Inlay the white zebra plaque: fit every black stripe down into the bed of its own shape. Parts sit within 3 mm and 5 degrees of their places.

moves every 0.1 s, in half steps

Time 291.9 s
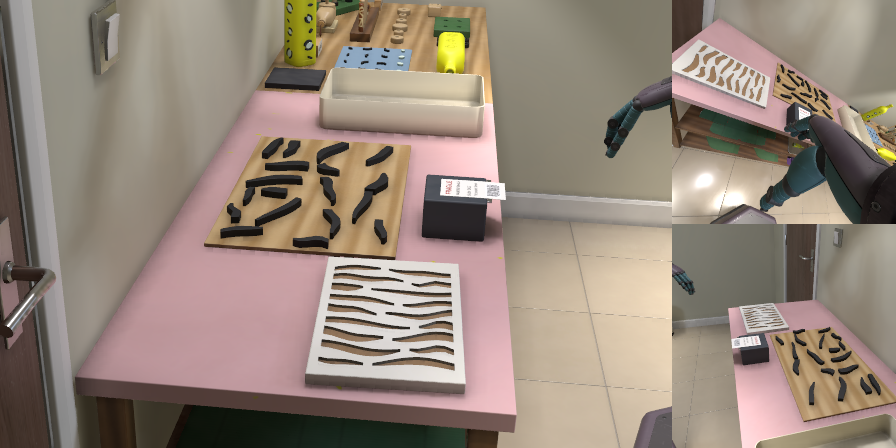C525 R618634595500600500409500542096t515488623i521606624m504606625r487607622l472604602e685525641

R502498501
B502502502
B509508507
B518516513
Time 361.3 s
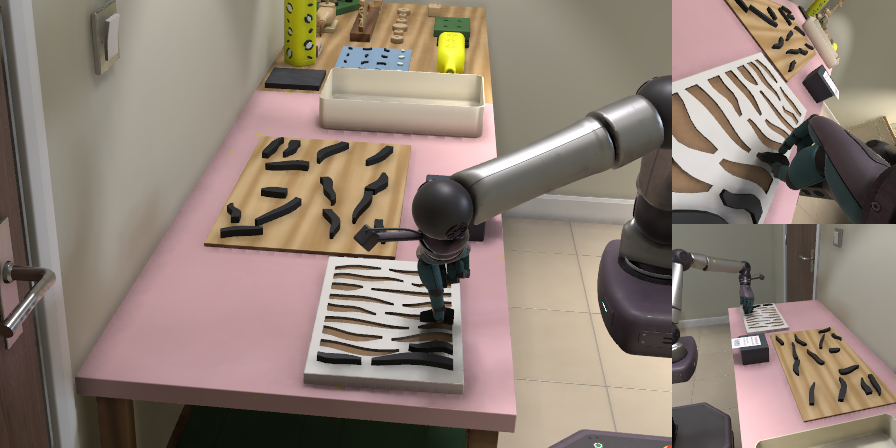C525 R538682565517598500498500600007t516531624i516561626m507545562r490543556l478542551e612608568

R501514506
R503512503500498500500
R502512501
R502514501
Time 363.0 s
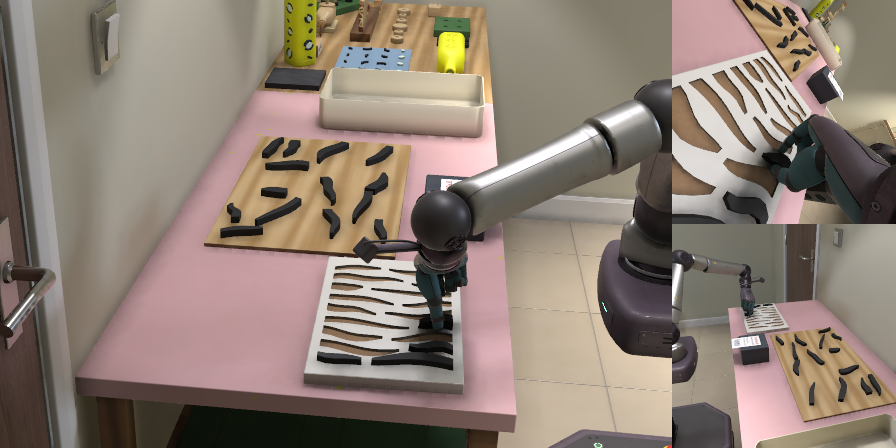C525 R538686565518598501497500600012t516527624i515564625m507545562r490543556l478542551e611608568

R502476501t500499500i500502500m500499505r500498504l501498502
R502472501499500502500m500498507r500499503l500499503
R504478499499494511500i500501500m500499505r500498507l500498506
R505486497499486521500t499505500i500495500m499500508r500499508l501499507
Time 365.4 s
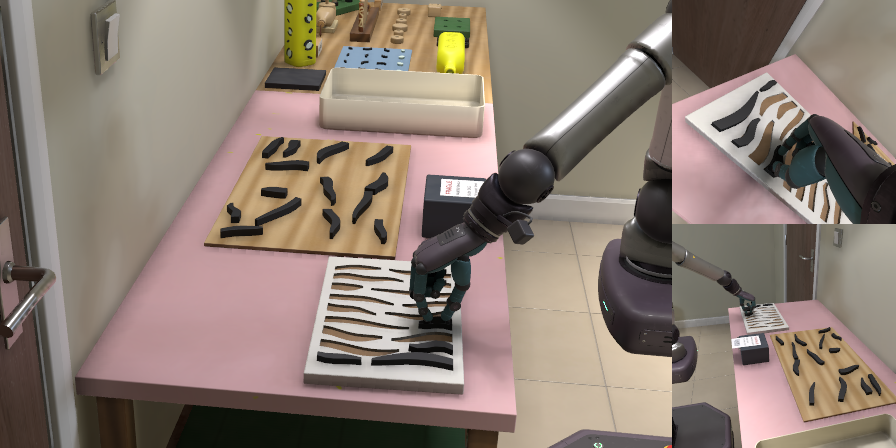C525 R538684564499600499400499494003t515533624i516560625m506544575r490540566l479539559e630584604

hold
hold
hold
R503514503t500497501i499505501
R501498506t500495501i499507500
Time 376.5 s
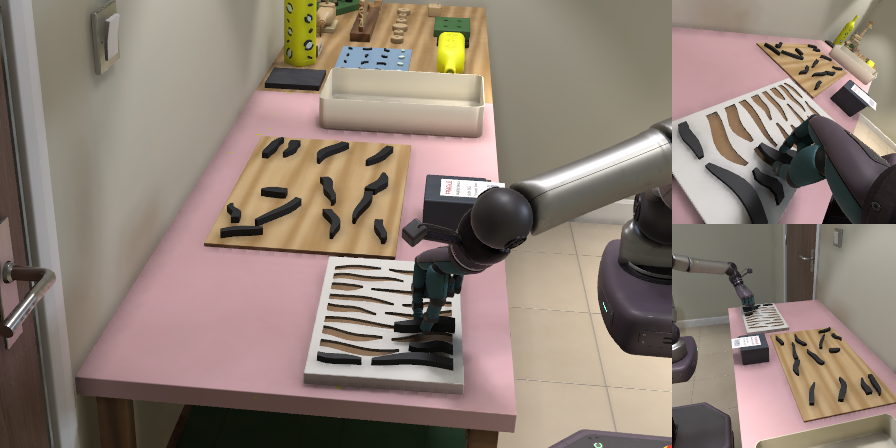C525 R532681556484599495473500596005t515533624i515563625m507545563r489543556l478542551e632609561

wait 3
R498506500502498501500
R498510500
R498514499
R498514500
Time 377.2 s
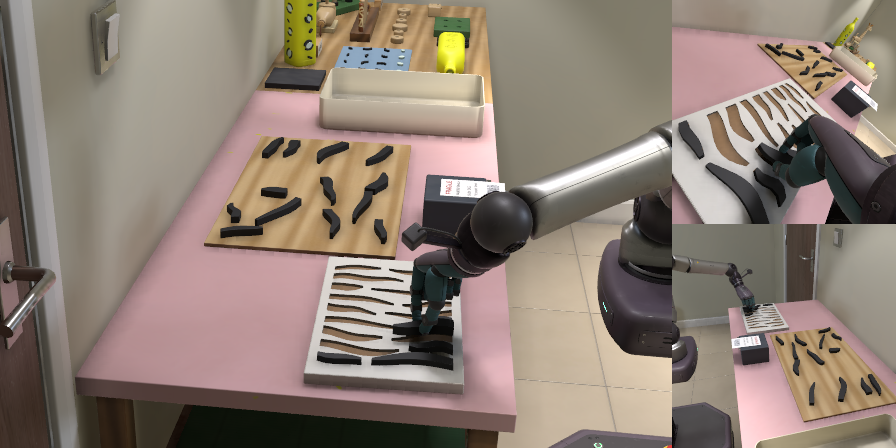C525 R531683556483599496472499596005t515533624i515563625m507545563r489543556l478542551e631610560

R500512500500500502500
R500512502
R502516501t501507498i501491497
R502518501
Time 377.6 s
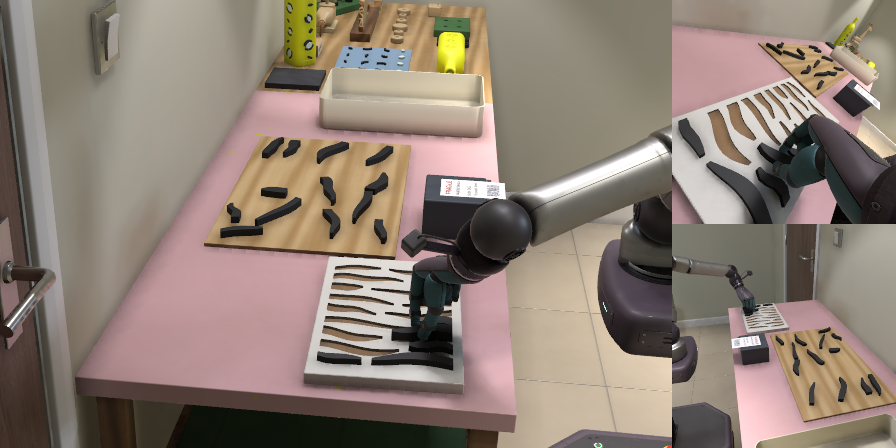C525 R531685556483598496472499596005t515533624i515563625m507545563r489543556l478542551e631611559

R502514501
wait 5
R500502502t500504499i500496499
R500498502t500501500i500499500
Rt500498500i500502500
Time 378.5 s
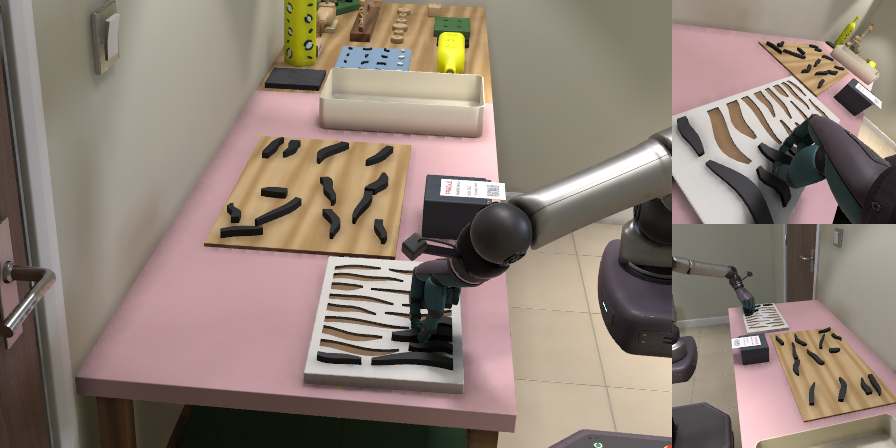C525 R531686556483598496472499596006t515532624i515563625m507545563r489543556l478542551e631611559

R500496500t500496500i500504500
R500490500
R502482501i500501500
R502474501t500497500m500500502r500499501l500499501
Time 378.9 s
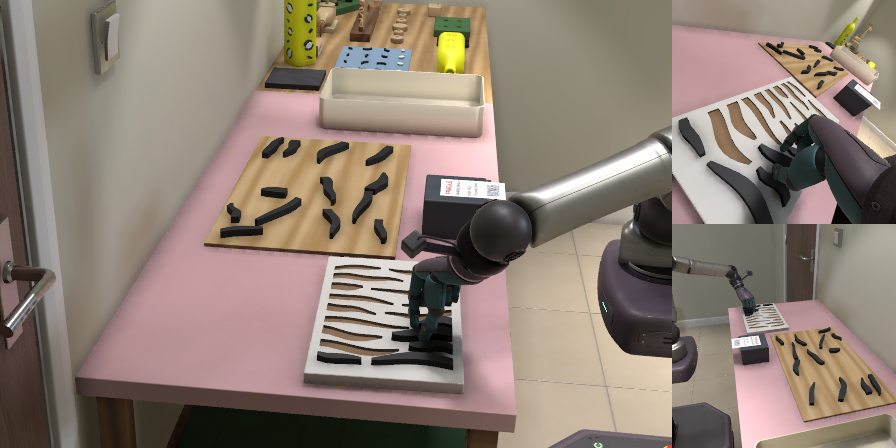C525 R531684556483598496472499596011t515529624i515566625m506545563r489543556l478542551e631611559

R502472501500498498500t500497500i500501500m500499505r500499502l500500502
R502478501502492491500m500498507r500498506l501498505
R502486501503486481500m500500505r500500505l501499503
R502492500506482474500m500501504r500499503l501498505
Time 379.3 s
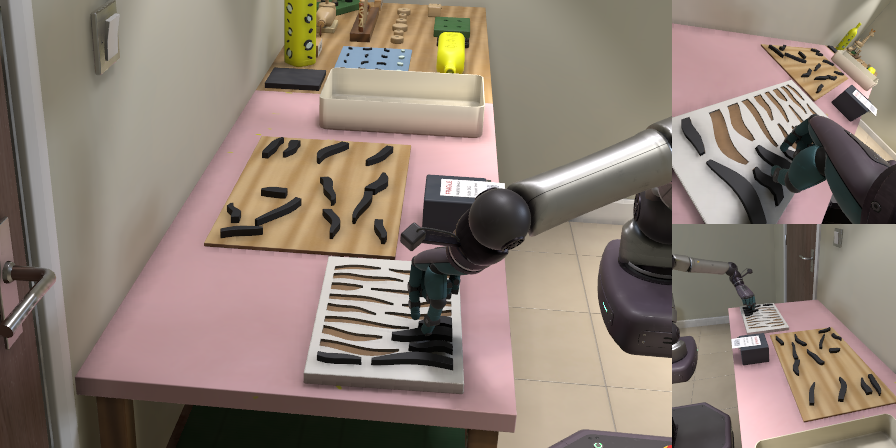C525 R531681556488599497468499595014t515526624i515567625m507544569r490541561l478540555e631609561

R502496500507474471500m500501504r500500502l501499504
R500498500507442480500m500500502r500500502l501499503
R502498500505404488500m500500502r500500502
R502498501503376495500m500500502r500500502l500500501
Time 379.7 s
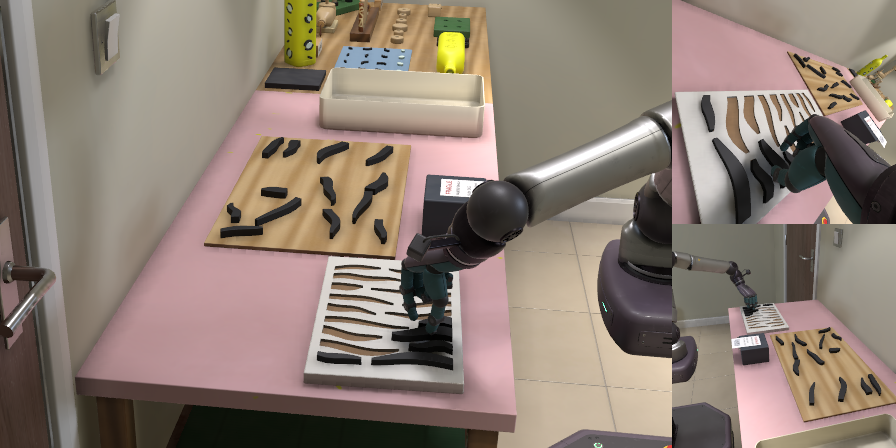C525 R532681556500600499439501580014t515526624i515567625m507544573r490541564l479539559e629605565

R504498501502362500500r500500502
R504500501500356502500
R504500499500358502500r500499501
R504498499499378502500
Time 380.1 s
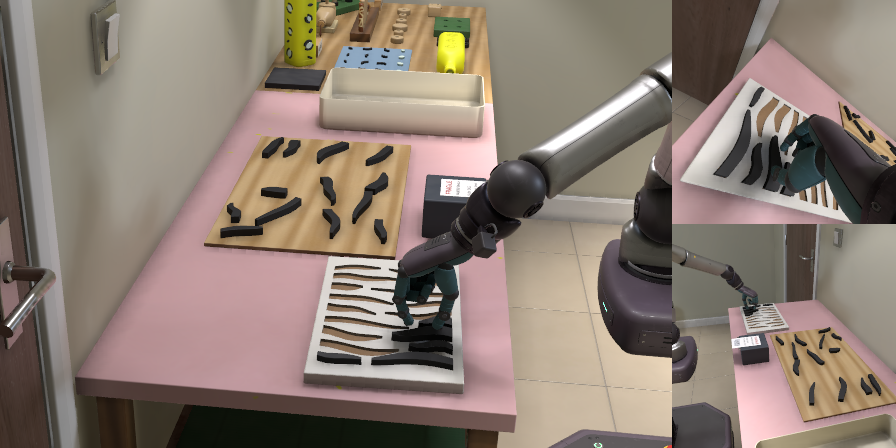C525 R532682556502600500402502517014t515526624i515567625m507544574r490540566l478539560e632592583

R504496499499406504500
R502502500499442504500
R502510501499470502500
R502518501
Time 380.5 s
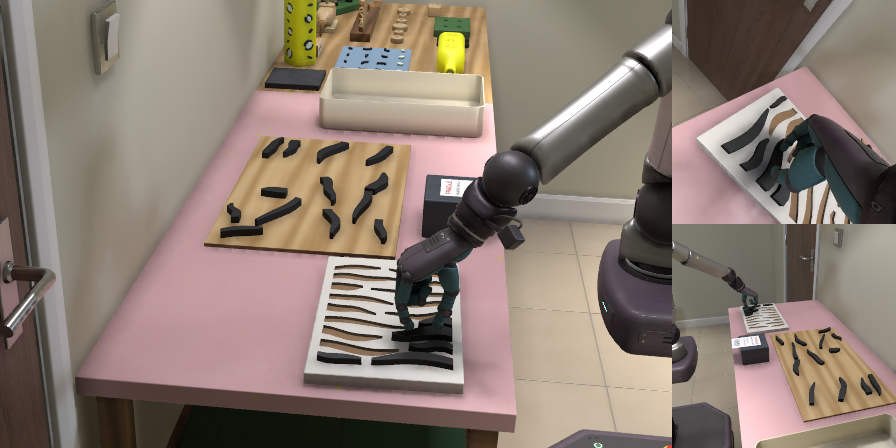C525 R532683556500600501401500485014t515526624i515567625m507544574r490540566l478539560e628587596

R502522501
R502526501
R503530503
R502530501500500500500
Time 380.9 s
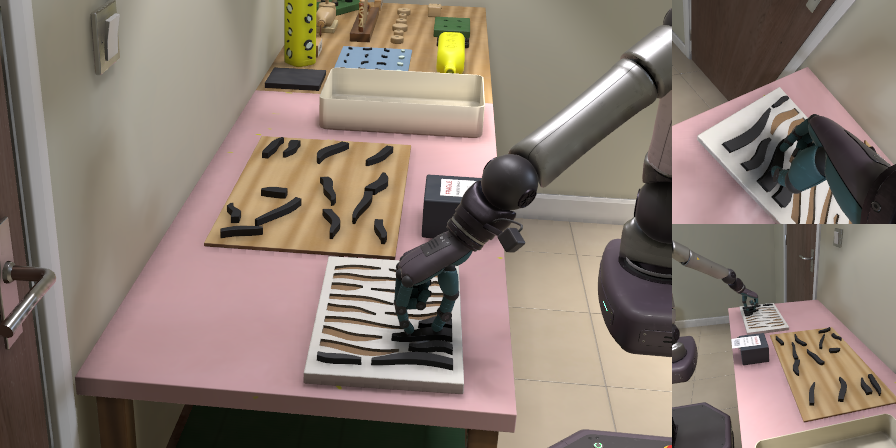C525 R532684555500600499401499484014t515526624i515567625m507544574r490540566l478539560e627587596

Ri500501501
Ri500501500
Rm500500499r500500499l501500499
Ri500501500
R503528503
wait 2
R503512503
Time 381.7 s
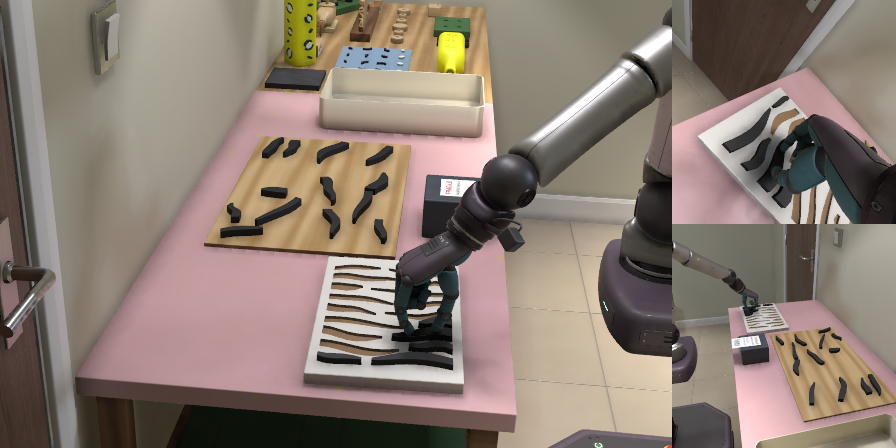C525 R532684555500600499401500484014t514526624i515567625m507544573r490540565l479539559e627587596

R502494508t501499501i500502501
R497474528502502500500t501498501i500503501m499500501r500500501l500500501
R487456555502504500500t500497501i500504501
R476452591500506500500t500498500
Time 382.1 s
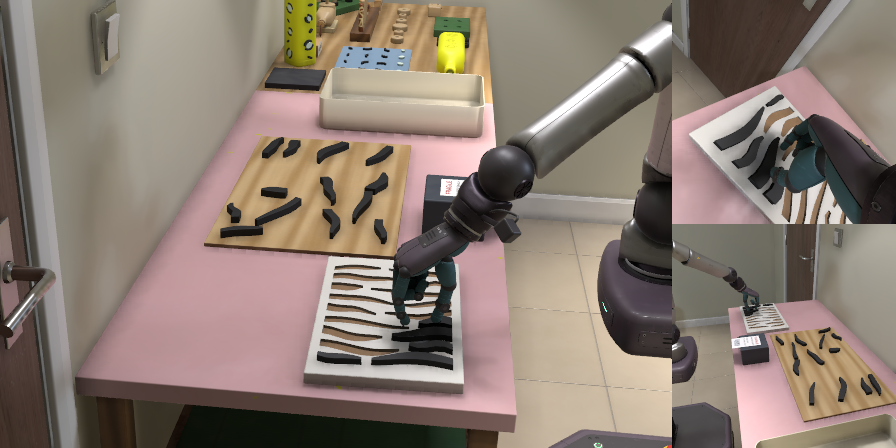C525 R531680560500600500401500485018t515524625i515570626m506544574r490540566l479539559e628586598

R466460618500508500500i500501500
R462474635500510500500
R460482644500510500500
R459488647500510502500
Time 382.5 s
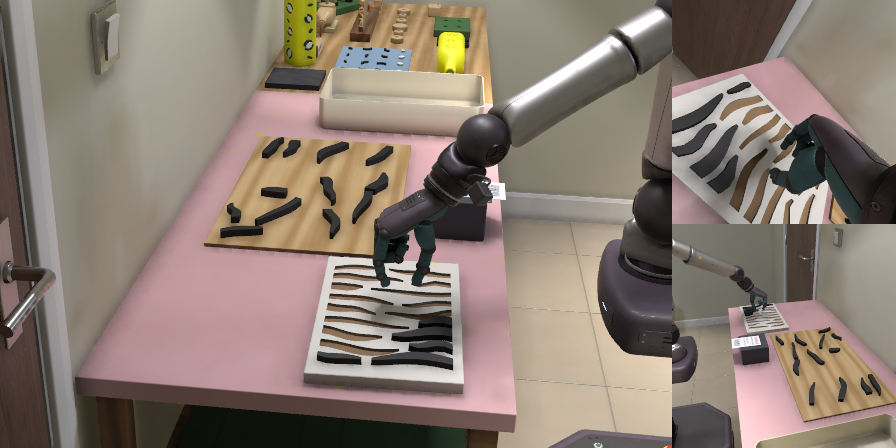C525 R524676580501600500401501489018t515523624i515570626m506544574r490540566l479539560e627584607

R459492649500510502500t500502500i500498500
R459496649500510502500t500506499i500494499m500500499r500501499l500500499
R457498649500510500500t500503500i500497500m500499500r500501500l501500500
R457500649500510500500t500504499i500496499
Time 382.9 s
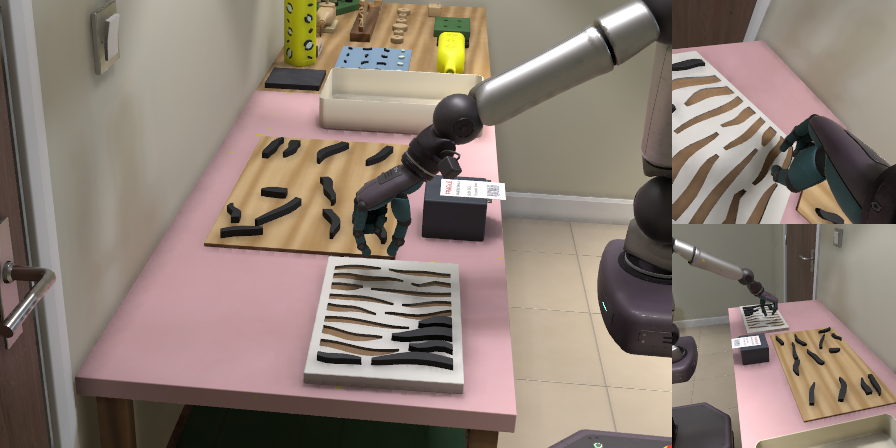C525 R517676602500600500400500495012t515527624i516567625m506543574r490541565l479539559e624583612

R457502649500510500500t500499500i500501500m500500501r500500501l500500501e457508519
R459504649500510502500t500503499i500496499m500501500r500499500l500500499
R459506649500510502500t500507499i500493499m500500497r500500497l500500498
R459508649500510502500t501510498i501490498l501500497
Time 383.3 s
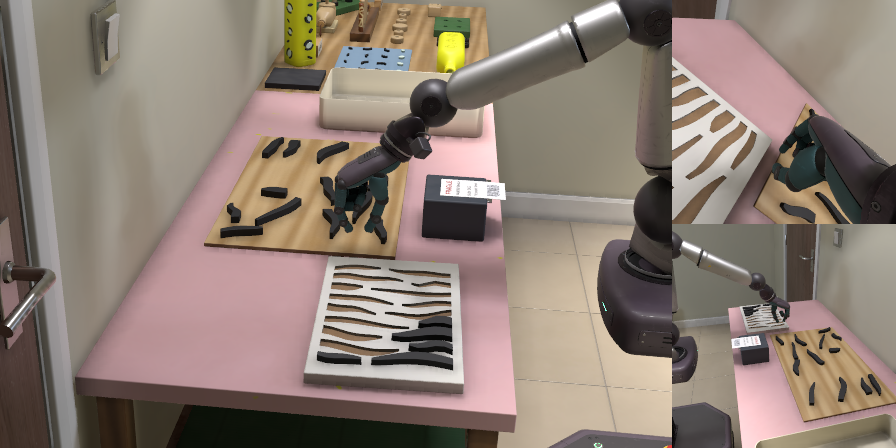C525 R510676625500600500400500500005t515532623i516561624m506543572r490540564l479539558e617585615

R461512646500510500500t500497501i500503501m500500501r500500501l500500501
R463516637500510500500i499506501r500500502
R467520622r500500502
R475524597500506502500r500500501
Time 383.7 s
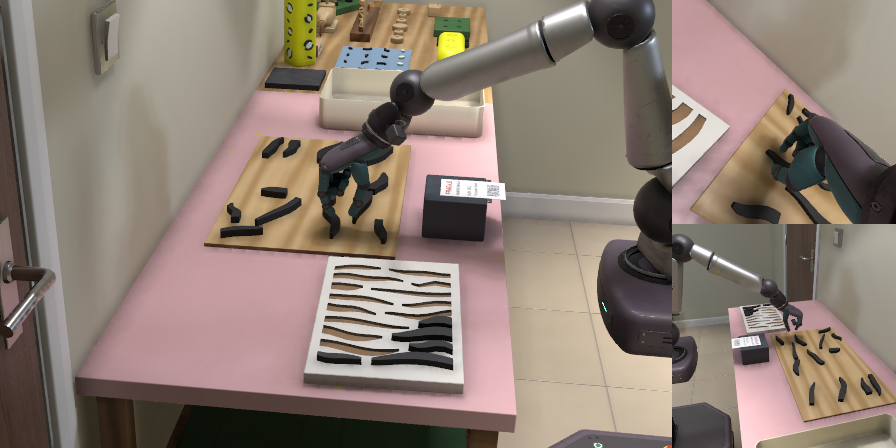C525 R504679645501600500400501505011t515528624i515565625m506544574r490540566l478539560e607587621

R482526568500504502500
R492520541
hold
hold
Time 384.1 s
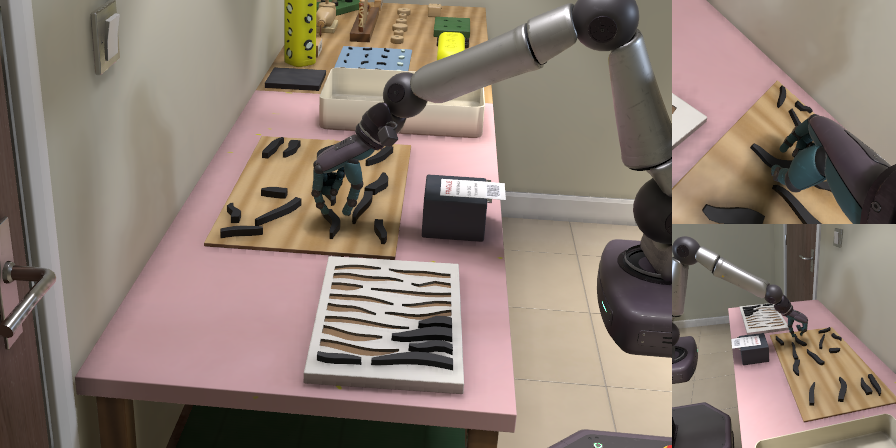C525 R502682652500600500400500506012t515527624i515565625m506544574r490540566l478539560e602589625

R500500502
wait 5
R504498499
hold
hold
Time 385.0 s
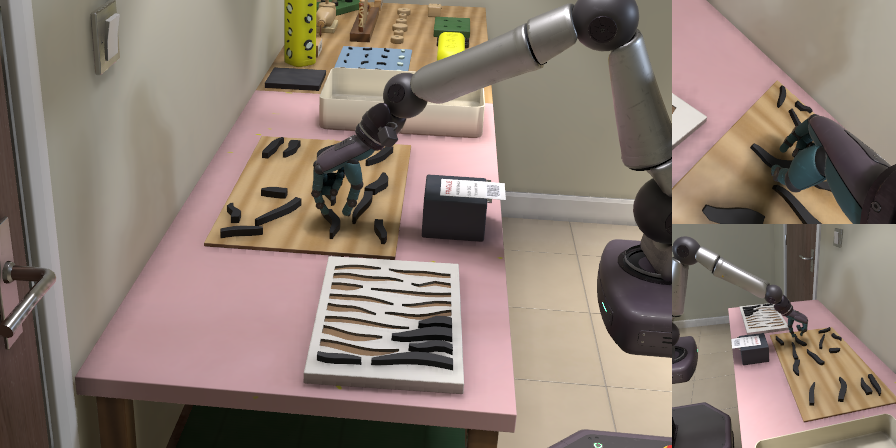C525 R502682652500600500400500506012t515527624i515565625m506544574r490540566l478539560e602589625

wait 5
R502508501
R504518501
R504524501
R504524499
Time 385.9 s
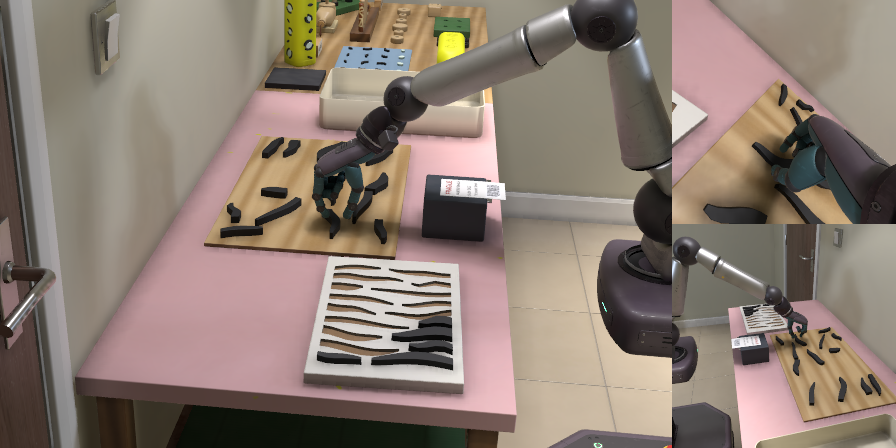C525 R502684652500600500400500506012t515527624i515565625m506544574r490540566l478539560e602590625

R502518500
R502514500t500506500i500497500
R502508501
R502506501i500497500
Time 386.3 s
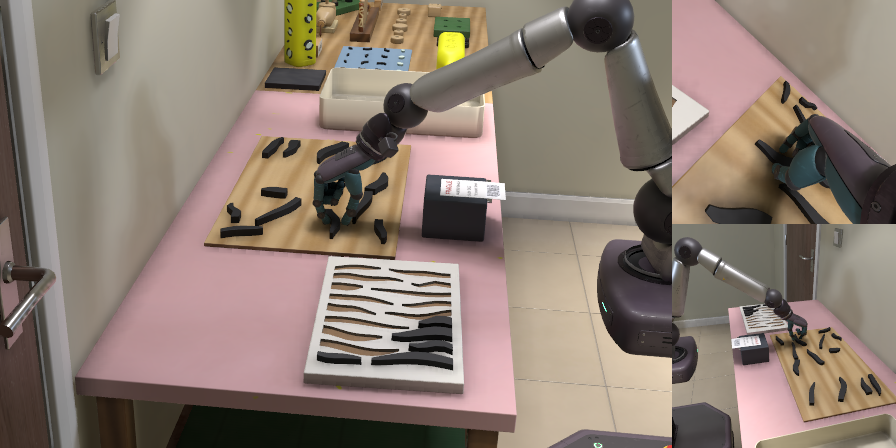C525 R502687652500600500400500506007t515532624i515563625m506544574r490540566l478539560e601590626

Rt500504500i500496500
Rt500504500
Rt500502500i500498500
Rt500503499i500497499r500500499
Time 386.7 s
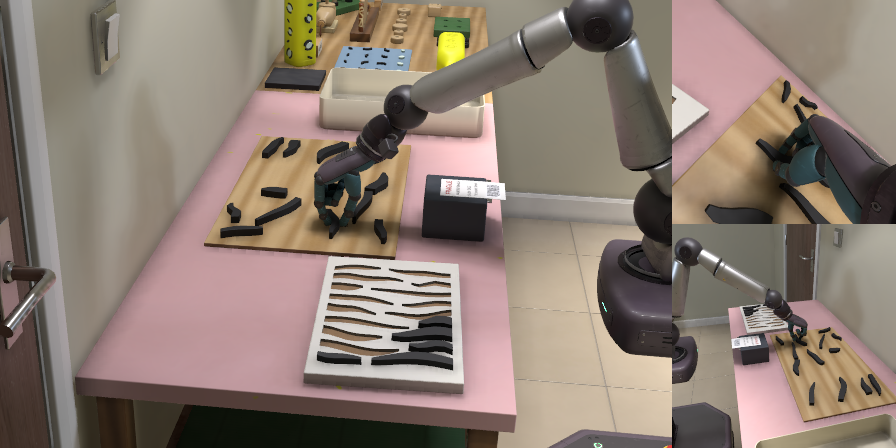C525 R502687652500600500400500506003t515534625i515561626m506544574r490540566l478539560e601590626

Rt500507497i501493497m500500497r500500497l501500497
Ri501492497
R502496500t501509498i501492498m500500497r500500497
R502480500m500500497r500500497l501500497
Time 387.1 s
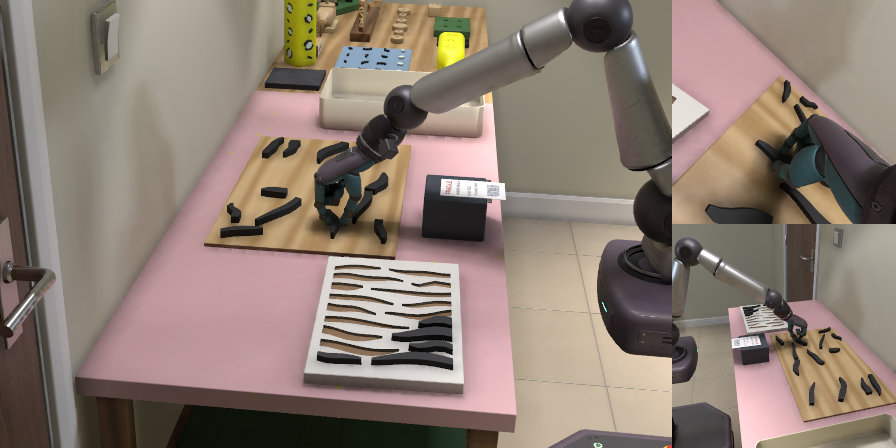C525 R502687652500600500400500506002t515535624i516560625m506544571r490540563l479539557e601590626

R503462497500502500500m500500497
R509450477500514500500m500500497r500500497
R519450452500528500500m500500497r500500497l500500498
R527460427500540500500
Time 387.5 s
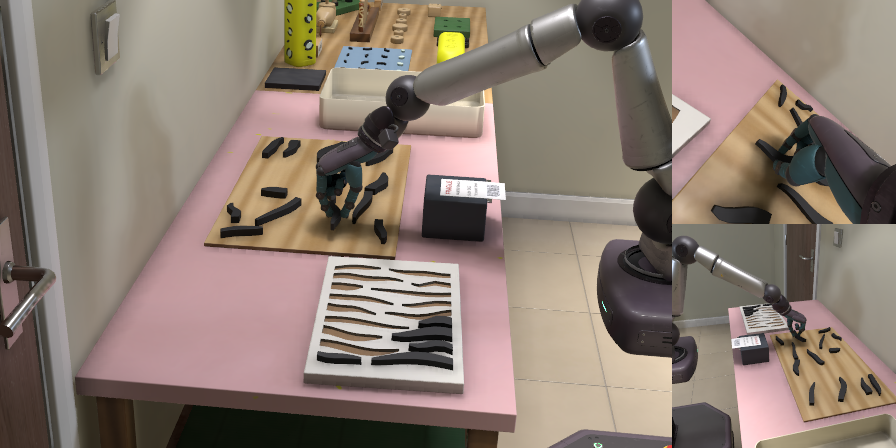C525 R503682649500600500401500512002t515535624i516560625m506544568r490540560l479539554e604589622

R532470414500548500500t501508497m500500497r500501498l500501498
R533478409500552500500e541502384
R532482407500554500500m500500497r500501499l500501499e539512377
R534486405500554500500e538522373
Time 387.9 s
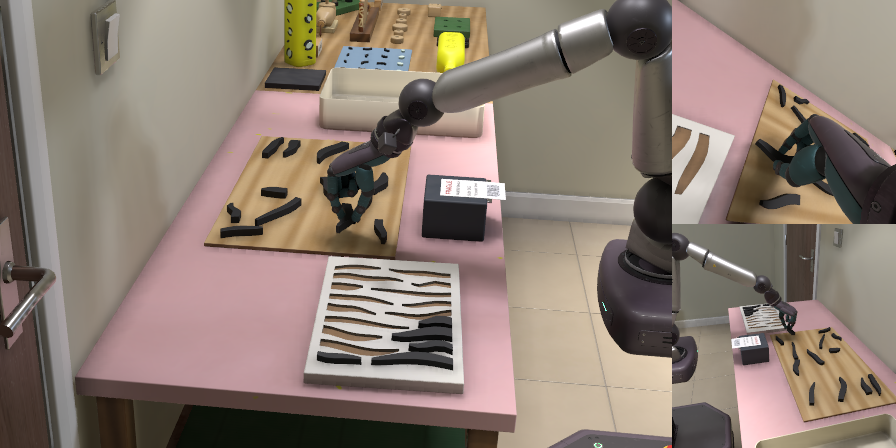C525 R508678636501600500407501537002t515535624i516560625m506544564r491541558l479540552e611588605

R534486405500554502500m500501498r499501499l500501499
R534488405500554502500
R534490405500554502500
R534492405500556500500r500501499l500501499
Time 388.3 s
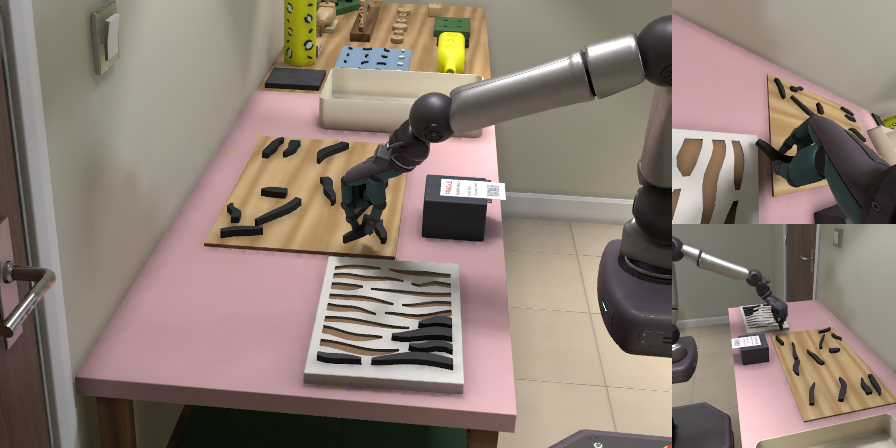C525 R513677621500600500421500562002t515535624i516560625m506545563r490541557l478541551e617593587

R536494404500556500500
R536494404500554500500
R536496404500554500500
R534500405500554500500
